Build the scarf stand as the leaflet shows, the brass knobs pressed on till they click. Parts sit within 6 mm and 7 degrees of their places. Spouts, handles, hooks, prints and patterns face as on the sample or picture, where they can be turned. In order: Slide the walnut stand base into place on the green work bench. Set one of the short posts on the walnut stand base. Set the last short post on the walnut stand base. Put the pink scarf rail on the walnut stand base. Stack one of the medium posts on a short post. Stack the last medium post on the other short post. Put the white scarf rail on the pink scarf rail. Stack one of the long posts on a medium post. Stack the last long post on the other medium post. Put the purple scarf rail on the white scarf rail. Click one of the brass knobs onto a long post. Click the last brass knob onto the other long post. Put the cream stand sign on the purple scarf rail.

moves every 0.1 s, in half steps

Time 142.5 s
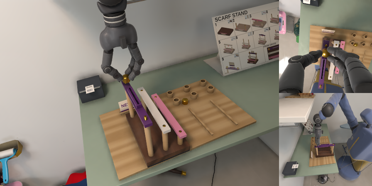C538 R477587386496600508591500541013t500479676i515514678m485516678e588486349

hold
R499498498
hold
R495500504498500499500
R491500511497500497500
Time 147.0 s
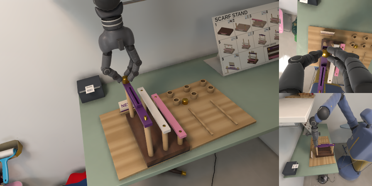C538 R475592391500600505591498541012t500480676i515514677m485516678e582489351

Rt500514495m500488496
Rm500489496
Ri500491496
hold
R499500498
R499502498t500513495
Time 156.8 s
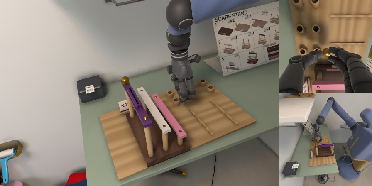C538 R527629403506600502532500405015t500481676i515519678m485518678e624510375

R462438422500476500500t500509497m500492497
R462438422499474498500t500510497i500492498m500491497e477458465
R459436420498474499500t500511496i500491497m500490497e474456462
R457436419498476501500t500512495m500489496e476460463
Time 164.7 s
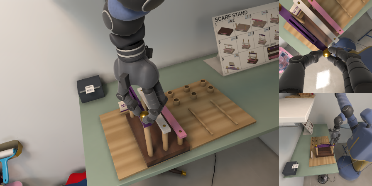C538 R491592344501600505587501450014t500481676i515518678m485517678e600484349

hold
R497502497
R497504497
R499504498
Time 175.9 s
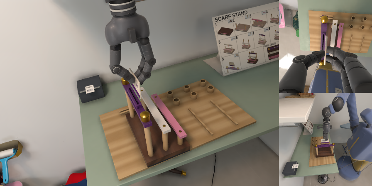C538 R487578365500600501593499536000t500488676i515510678m485510678e597471326

R499500496499500498500
hold
hold
R492500500494500495500t500509496i500493497m500493497
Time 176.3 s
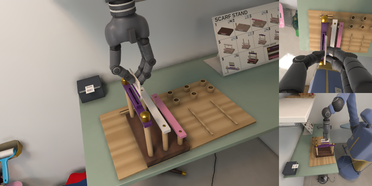C538 R487578365501600500593499536000t500488676i515510678m485510678e596471326

R485500500489500491500t500507498i500494498m500495498
R479502500486500490500t500505498i500496498m500496498
R480504498486500490500t500504499i500497499m500497499
R491508498492500494500t500503499
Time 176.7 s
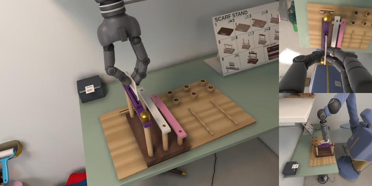C538 R484579366509599490593495536000t500488677i515511678m485511678e586472326

R498510499i500497499m500497499
R500510500t500502499i500498499
R496508501m500498499
R496506501504500501500
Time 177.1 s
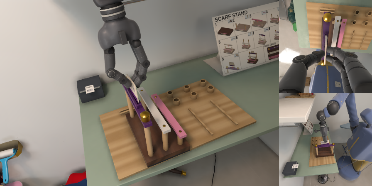C538 R484581366508599490593496536001t500487677i515511678m485511678e585474328

R496504501509500503500
R499504496512500505500
R502506491512500505500t500502499
R503508489512500505500i500498499
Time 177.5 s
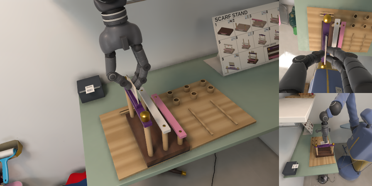C538 R484583366505600499593496536001t500487677i515511678m485511678e588473328

R501508489512500505500
R502510491
R500508494
R499504496m500499500
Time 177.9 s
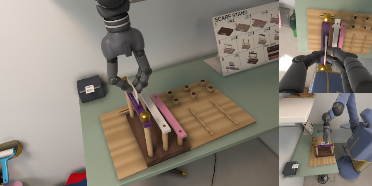C538 R484585365504600503593496536001t500487677i515511678m485511678e590472328

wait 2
Rt500501500i500499500
Rt500499500i500499500m500499500
Rt500498500i500501500m500501500
Rt500497500i500503500m500503500
Rt500496500i500505500m500505500
Rt500493500i500508500m500509500
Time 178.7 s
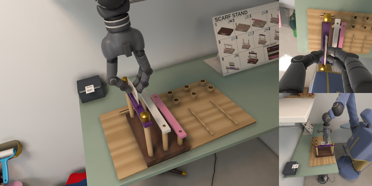C538 R484585365504600503593496536009t500483677i515515678m485515679e590473328

Rt500485500i500515500m500515500
Rt500479500i500521500m500521500
Rt500480500i500521500m500520500
hold
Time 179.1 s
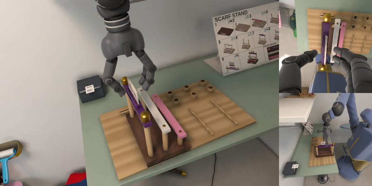C538 R485585365504600503593496536052t500461677i515536678m485536679e590473328

hold
hold
hold
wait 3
R499492498
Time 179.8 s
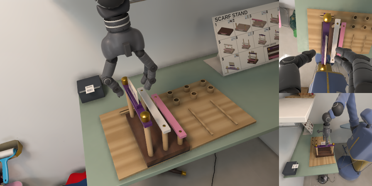C538 R485585365504600503593496536060t500458677i515541678m485540679e590473328

R499484498
R497474497
R497464497
R500464494
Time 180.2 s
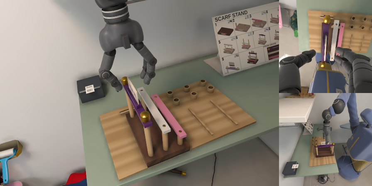C538 R484579365504600503593496536060t500458677i515541678m485540679e591471325

R506472492
R516482483503500503500
R529486470506500506500
R544488453509498510500e585498512
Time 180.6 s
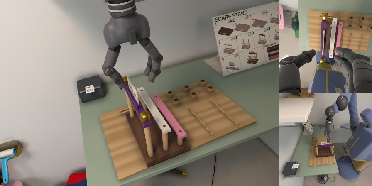C538 R489575360500600506593498536060t500458677i515541678m485540679e598469323

R559490440510498514500e612510531
R568492434511500515500e624522544
R571492430513500515500e619524535
R562492435512500513500e602528534
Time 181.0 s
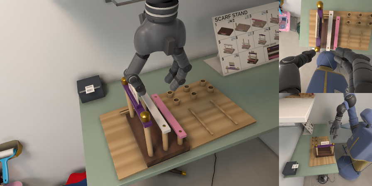C538 R504573346488598516593506537060t500458677i515541678m485540679e624472329

R550494445510500512500e582526523
R536496462506498506500
R522496475503498503500
R509498483
